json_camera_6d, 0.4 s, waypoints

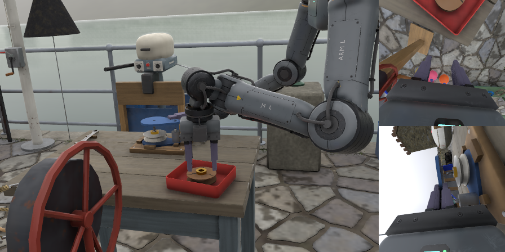R -68 -25 1416, -91 17 -38, 5 95 30, 8. L 32 98 922, 6 95 31, 100 -4 -6, 50. Base. Camera 507, -6 -95 -30
{"right": {"position": [-0.068, -0.025, 1.416], "rotation": [-0.416, -0.253, 0.874, 0.055, 0.952, 0.302], "gripper": 0.008}, "left": {"position": [0.032, 0.098, 0.922], "rotation": [0.046, -0.310, 0.950, 0.997, -0.040, -0.062], "gripper": 0.050}, "base": [0.000, 0.000, 0.000]}

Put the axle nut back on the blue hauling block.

{"right": {"position": [-0.069, -0.015, 1.416], "rotation": [-0.424, -0.256, 0.869, 0.046, 0.952, 0.303], "gripper": 0.000}, "left": {"position": [0.032, 0.098, 0.923], "rotation": [0.046, -0.310, 0.950, 0.997, -0.040, -0.062], "gripper": 0.050}, "base": [0.000, 0.000, 0.000]}
